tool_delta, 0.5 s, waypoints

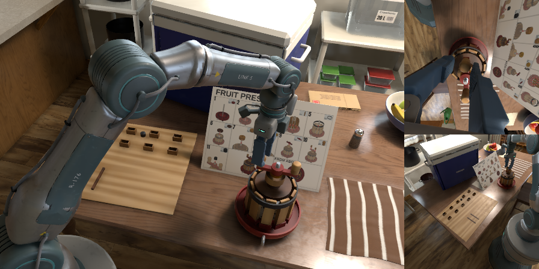R 191 679 682, 1 100 0, 51 0 86, 36. Base. Camera 1706, 2 67 74, 100 -2 0

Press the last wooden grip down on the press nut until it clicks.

R500480494500501500500 B500500500
